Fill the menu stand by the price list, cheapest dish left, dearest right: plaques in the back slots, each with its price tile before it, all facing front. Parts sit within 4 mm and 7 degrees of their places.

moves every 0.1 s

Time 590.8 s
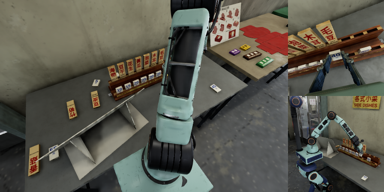C553 R543639418466580550588508547041e529523331

hold
R500501500
hold
hold
R500500500501500500500
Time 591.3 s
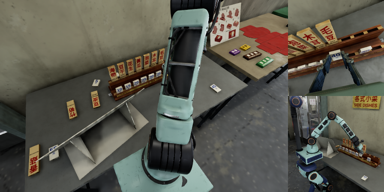C553 R543639419466580550588508547041e529523331

hold
hold
hold
R500506500499500500500
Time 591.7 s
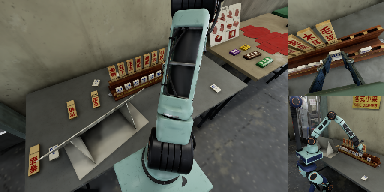C553 R543639419466579550588507547041e529523331

R500512500498501500500
R500513501
R500510501
R501507504
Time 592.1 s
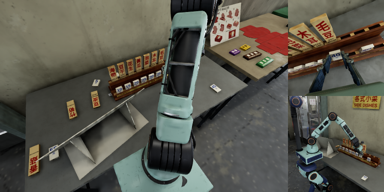C553 R543644419467580549588508546041e530526333

R501504506501500500500
R501505502506499500500
R501505496513499500500
R502507494515500501500
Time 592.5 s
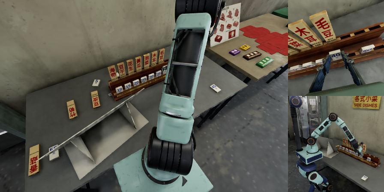C553 R543646420466577553588506548041e534526334

R502508494512500503500
R502508496508500503500
R502508497505500502500
R501506498503500501500
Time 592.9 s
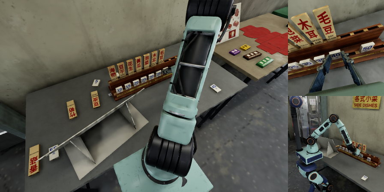C553 R544650417463566566588501548041e540529334

R501504499
hold
hold
R500501500499500499510
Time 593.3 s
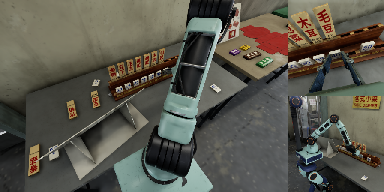C553 R544651417463565567588501548041e541530335

R500501500499500499506
R500500500500500500500
hold
R501499498
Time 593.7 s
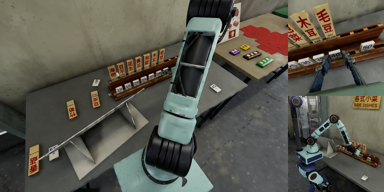C553 R544651416463565566588500548047e540530335

R502497496
R505494492
R508490486
R505488482499500500500
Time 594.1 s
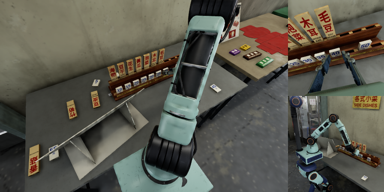C553 R546648413463565566588500548047e541527332

R496488480497499500500
R477490477494497501500
R456491473489496502500
R442491471486494501512
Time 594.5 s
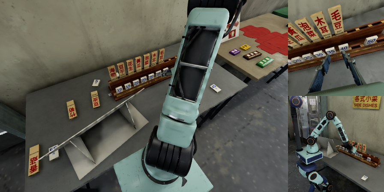C553 R536644403460570559586506551047e535520325

R438492471485494501500
R438492472484494500500
R436492472484494500500
R437491474484494499500
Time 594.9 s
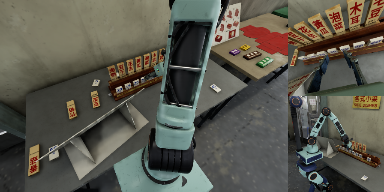C553 R513640392457580541582516555059e522511315

R437491474484494497500
R436492475485495496500
R436493477485497495500
R436495478485498493500
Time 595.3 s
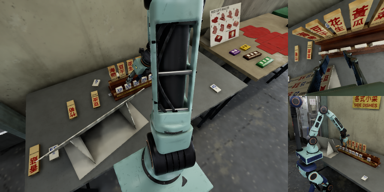C553 R486637382458589519579525556059e509509309

R436497479487499491500
R437501480488501490500
R436506483490503489500e453513500
R436513486493506487500
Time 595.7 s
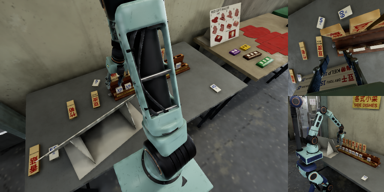C553 R455636373474597500584523550059e492512308

R437520488496508486500
R443528491499509487500
R448536492500510488500
R460535494501508491500
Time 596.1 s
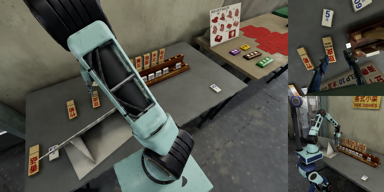C553 R430648369495600498592506538059e468525308

R475529496501505494500
R489518498
R496508500501501500500
R499502500
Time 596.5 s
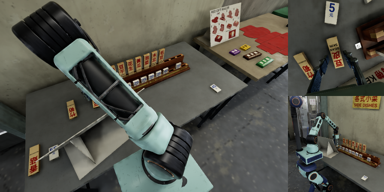C553 R423657368501600499594499534059e459533308

hold
hold
hold
hold
hold
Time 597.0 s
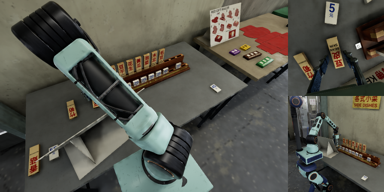C553 R423657368500600500594500534059e459532308

R501507500
R501513500
R501513499
R500508500
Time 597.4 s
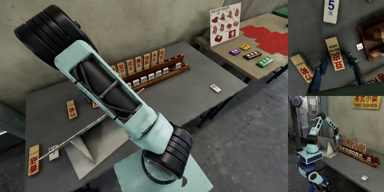C553 R424661367501600499594500534059e458534309

R500504500501499501500
hold
R500499500500500500500
R500499500500500500471
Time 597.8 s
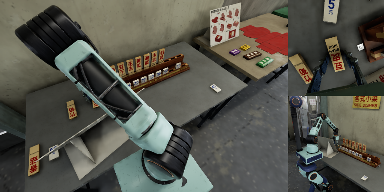C553 R423662368500600500594500535059e458534310

R500500500500500500500
hold
hold
hold
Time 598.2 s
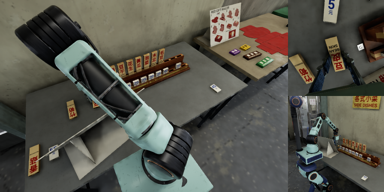C553 R423662367500600500594500535041e458534310

hold
hold
hold
R500497500
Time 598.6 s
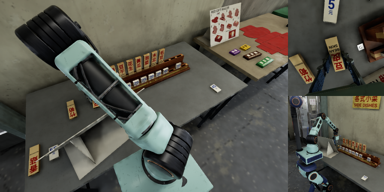C553 R423662367500600500594500535041e458534310

R500492500
R502484500499502500500
R506476499499505500500
R519463499496515499500
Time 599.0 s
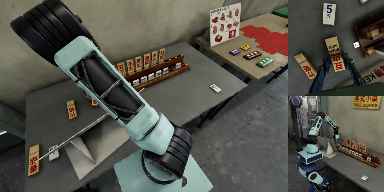C553 R426653367500600499596501529041e460531308

R533454497493526499500
R542452500491534500500e525476493
R546454502489538501500
R548459504488539502500
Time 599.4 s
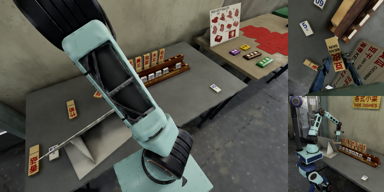C553 R441635367496599489599502485041e471520305

R550462506488540503500
R552465509488541506500
R552468511488540508500
R551472514489540510500
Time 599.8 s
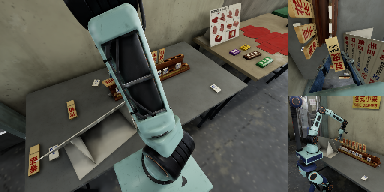C553 R463620370477595480572503431041e486513306

R549476516490539512500
R550478518492538514500e527495507
R551479520494537516500
R551482522496537517500
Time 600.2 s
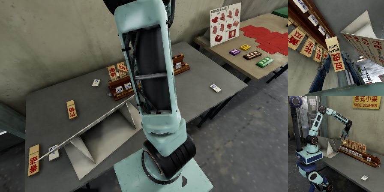C553 R487609379445583494515502401041e498510309

R552484525498537518500
R553486527501537520500
R553488530504537521500
R552490532507535522500e522506516
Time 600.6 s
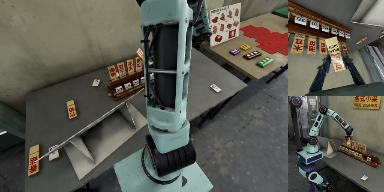C553 R507604389429565526466501406041e510510313

R553492535510534522500e521510521
R553496538514532521500e523515526
R553498540517531521500e525521532
R551502542519527520500e527531539
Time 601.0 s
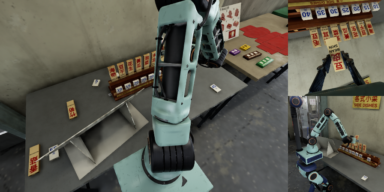C553 R533601407438528574423498436041e520517324

R548508544520522517500e529541545
R541517545520515515500e533553548
R533526544519509514500e538562545
R520536539515504510500e543561532
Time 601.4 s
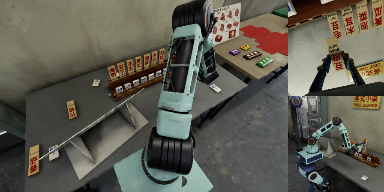C553 R550610425451493587413496451041e535539343

R510542533511501507500e544556520
R501538523506501504500e529543512
R496531515502500502500
R493519508
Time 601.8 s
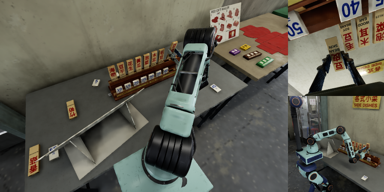C553 R552625434453483586413495451041e549559350

R495510504
hold
hold
R499501500
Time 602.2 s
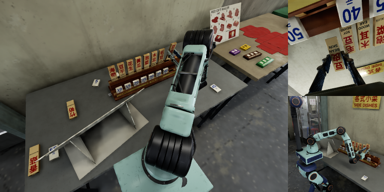C553 R551626435453483586413495451041e549561351

hold
hold
hold
R496503505
R494507510
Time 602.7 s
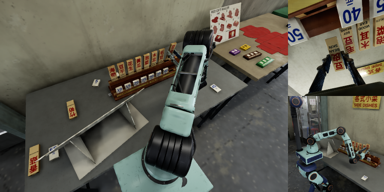C553 R550627436452483586413495451041e549561351

R495509508
R497508504
R499509501
R500510500
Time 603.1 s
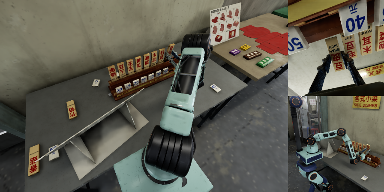C553 R549630438452483586413495451041e549565352

R504507498
R506503497499500500500
R504504499496500497500
R499502502495501494500
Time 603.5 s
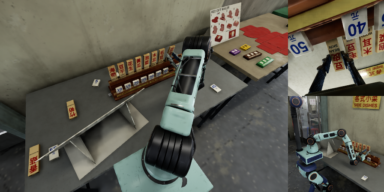C553 R550633437452483586413495451041e549566352

R497504503493501492500
R496505504492500492500e485486501
R496506504493500494500
R497506503495500496500
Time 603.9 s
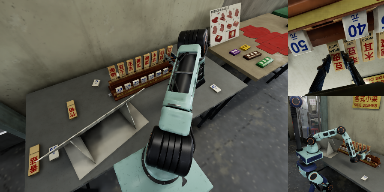C553 R549635439452497587413499451041e544561353

R498505501498500498500
R499503500
R499502500
hold
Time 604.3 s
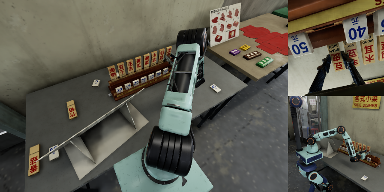C553 R548636440452500588412500452041e543561353

hold
R499502501499500500510
R499502501500500500506
R500500500
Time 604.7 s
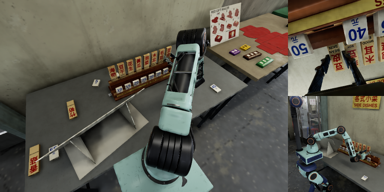C553 R548637440452501588412500452047e543561353

R501499500500500500500
R501499498
R502500495
R506500490
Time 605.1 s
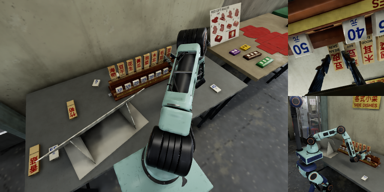C553 R549637438452501588412500452047e544560353

R510500484
R514499479499500500500
R518497476498501499500
R528498477489503495512e499478491
